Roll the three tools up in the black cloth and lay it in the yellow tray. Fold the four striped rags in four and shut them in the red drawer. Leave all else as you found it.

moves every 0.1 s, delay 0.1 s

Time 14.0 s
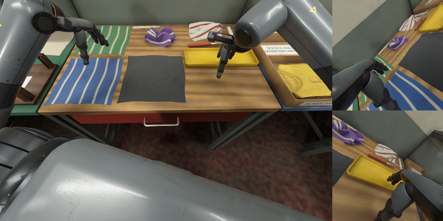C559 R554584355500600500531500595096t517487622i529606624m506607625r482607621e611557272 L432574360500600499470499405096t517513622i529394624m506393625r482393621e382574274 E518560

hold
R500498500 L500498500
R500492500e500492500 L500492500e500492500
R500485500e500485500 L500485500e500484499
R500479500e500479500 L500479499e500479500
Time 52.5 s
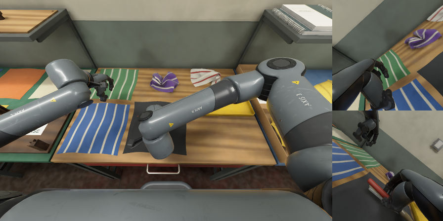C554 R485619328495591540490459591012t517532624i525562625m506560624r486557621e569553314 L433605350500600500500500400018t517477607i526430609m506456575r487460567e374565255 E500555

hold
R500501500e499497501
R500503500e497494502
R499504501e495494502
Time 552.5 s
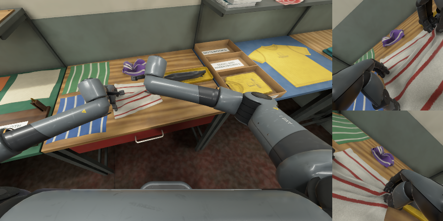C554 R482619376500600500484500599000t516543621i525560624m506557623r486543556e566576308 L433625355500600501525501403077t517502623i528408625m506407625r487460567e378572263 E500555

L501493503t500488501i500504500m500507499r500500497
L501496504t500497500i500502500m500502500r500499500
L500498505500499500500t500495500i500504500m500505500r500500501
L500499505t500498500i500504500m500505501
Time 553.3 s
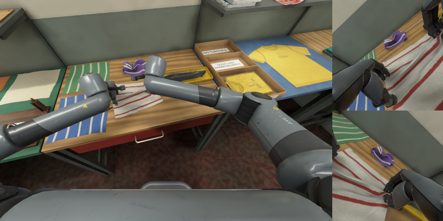C554 R482619376500600500484500599000t516543621i525560624m506557623r486543556e566576308 L433623359500600501528501404051t517486624i527419625m506419625r487460567e380573266 E500555

L499500504t500497500i500505500m500505500
L499501504500499500500t500497500i499505500m500505500
L500502503t500496500i499506500m500505500
L500505501t500497499i500502499m500502499
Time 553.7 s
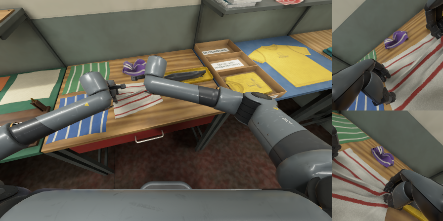C554 R482619376500600500484500599000t516543621i525560624m506557623r486543556e566576308 L433623361500600501529501404038t516480624i526426625m506426625r487460567e380574267 E500555

L500507500t501491498i500505499m500505499r500500498
L500508500t500499500i500501500m500501500r500500499
L500507500t500495499i500503500m500502500
Lt500503501i500500501m500500501r500500501
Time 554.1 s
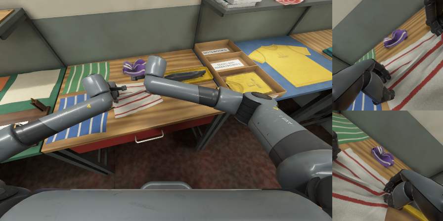C554 R482619376500600500484500599000t516543621i525560624m506557623r486543556e566576308 L433626361500600501529501404029t517475623i526429624m506430624r487460566e381575267 E500555

hold
Lt500504501i500499500
hold
Lt500504501m500499500
Lt500501500i500502500m500501499
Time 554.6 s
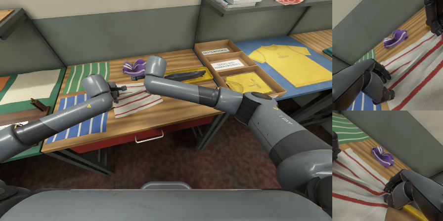C554 R482619376500600500484500599000t516543621i525560624m506557623r486543556e566576308 L433626361500600501529501404029t517475624i526430625m506430625r487460567e381575267 E500555

Lm500501500
Lt500499500i500503500m500503500
Lt501494499m500503499r500500499
Lt501486497i500505499m500506498r500500497
Lt502481495i499508498m500508497
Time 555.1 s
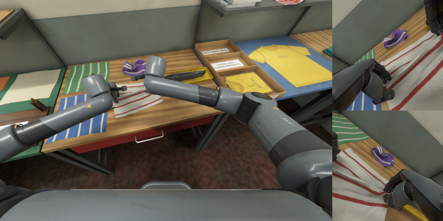C554 R482619376500600500484500599000t516543621i525560624m506557623r486543556e566576308 L433626361500600501529501404023t517472623i525433625m506433624r487460566e381575267 E500555

L500502500t501484496i499508498m500507498r500500497
Li500506499m500505499r500500497
Lt500498500r500500497
Lr500500497
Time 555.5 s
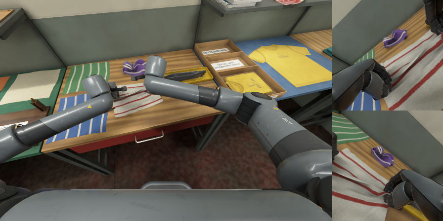C554 R482619376500600500484500599000t516543621i525560624m506557623r486543556e566576308 L433626361500600501529501404000t518455619i525440623m506441622r487460562e381575267 E500555

Lt500502501m500501501r500500497
Lt500504502i500500501m500499502
Lt499505503i500499501r500499498
Lt499505502
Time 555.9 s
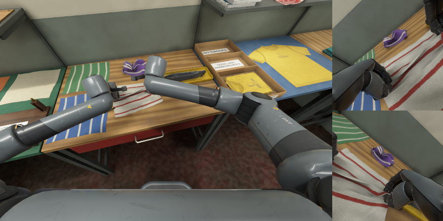C554 R482619376500600500484500599000t516543621i525560624m506557623r486543556e566576308 L433626361500600501529501404001t518458621i525441623m506442623r487460559e381575267 E500555

Lr500499500
Lt500503501r500500502
L500500500t500503501m500499501r500500503
L500496500t500504501i500499501r500500504
L500493499i500499501r500500503
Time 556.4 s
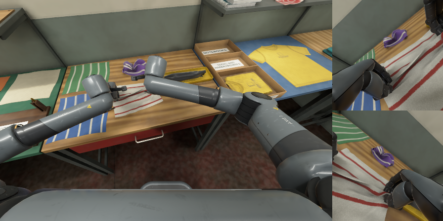C554 R482619376500600500484500599000t516543621i525560624m506557623r486543556e566576308 L433626361500600501529501404005t517462622i525440624m506441624r487459560e381575267 E500555

L502491498t500504500i500498500m500498500r500501503e498495501
L503493498t500506501i500497500m500496500r500501504e498495502
L502498499t500508501i501494500m500493500r500501504
L502503499
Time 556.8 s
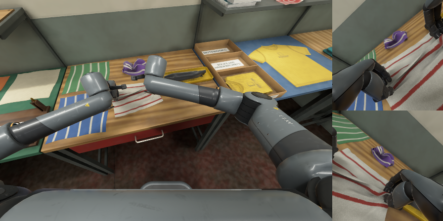C554 R482618376500600500484500599000t516543621i525560624m506557623r486543556e566576308 L434623360500600501529501404014t517468623i525437624m506438624r487460565e380573267 E500555

L501506499r500500501
L500507499
L500507500t500501500
L500505500
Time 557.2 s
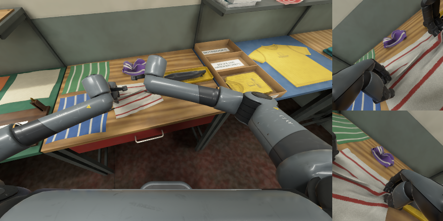C554 R482618376500600500484500599000t516543621i525560624m506557623r486543556e566576308 L434625360500600501529501404023t517473624i525433624m506433624r487460567e381574267 E500555

L500504500
hold
Lt500501500
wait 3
L500504499501500500500
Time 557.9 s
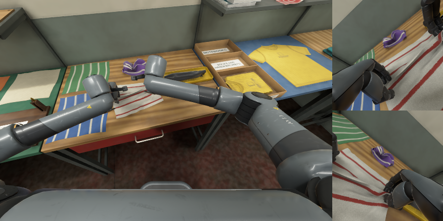C554 R482618376500600500484500599000t516543621i525560624m506557623r486543556e566576308 L434626360500600501529501404024t516474623i525433624m506433624r487460567e381575267 E500555

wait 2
L499504500
Lt501501500
Lt501499500
L499504500t501491498i500504499m500504499r500499499
L499504501t502484496i499507498m500507498r500500497
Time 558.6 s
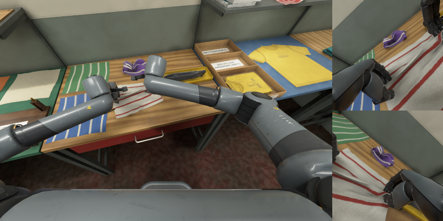C554 R482618376500600500484500599000t516543621i525560624m506557623r486543556e566576308 L434626360500600502529502404024t516474623i525433624m506433624r487460567e381575267 E500555

L499504502t502482495i499509498m500508497
L499502502t501487496m500506498r500500497
L500501501i500505499m500504499r500500497
L500501501t500495499i500504499m500503500r500500497
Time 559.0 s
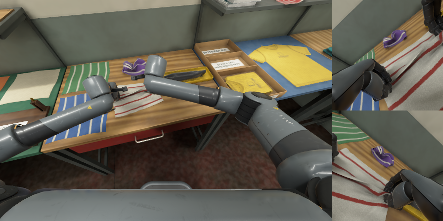C554 R482618376500600500484500599000t516543621i525560624m506557623r486543556e566576308 L434626361500600502529502404000t518457619i525441623m506441622r487460563e381575267 E500555

Lt501494498i500505499m500504499r500500497
L500501501t501493498i500505499m500504499r500500497
L499501502t501492498i500506499m500505499
Lr500499498
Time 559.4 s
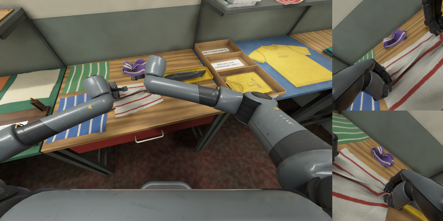C554 R482618376500600500484500599000t516543621i525560624m506557623r486543556e566576308 L434626361500600502529502404000t518457620i525442623m506443622r487460559e381575267 E500555

L500502502t501491497i499507498m500504499
Lt501490497i499508498m500504499r500499499
Lr500499499
L499502500t501490496r500499499
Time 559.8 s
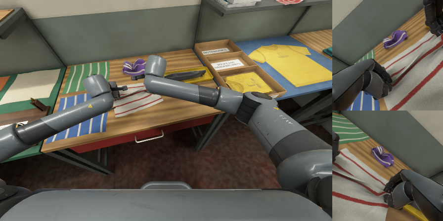C554 R482618376500600500484500599000t516543621i525560624m506557623r486543556e566576308 L434626362500600503529502404000t518457621i524442624m506447622r487459557e381575268 E500555

Lt501489496i499509497m500504499r500499499
Li499510497
hold
Lt501488495m500504498
Lt501487495i499510496
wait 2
L500499500
R500499501 L500495500
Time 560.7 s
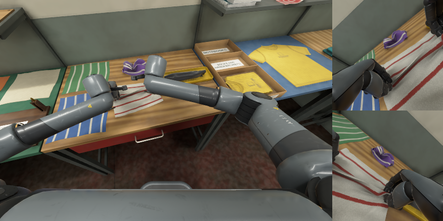C554 R482618376500600500484500599000t516543621i525560624m506557623r486543556e566576308 L433626362500600503529503404000t518457621i524442624m506449621r486457556e381575268 E500555

L500491500
R501498500 L500489499i499511496
R501497499500499500500 L501488499
R500497499 L501489500499501500500
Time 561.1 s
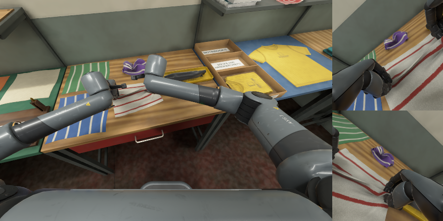C554 R482618376500600500484500599000t516543621i525560624m506557623r486543556e566576308 L434623362500600502529502404000t517455621i524442625m506450621r486457556e381574268 E500555

R500497500500498500500 L500489501
R500497500500497500500 L500489500499502500500
R500497500500497500500 L500489500499502500500
R500497499500497501500 L500491500499502500500
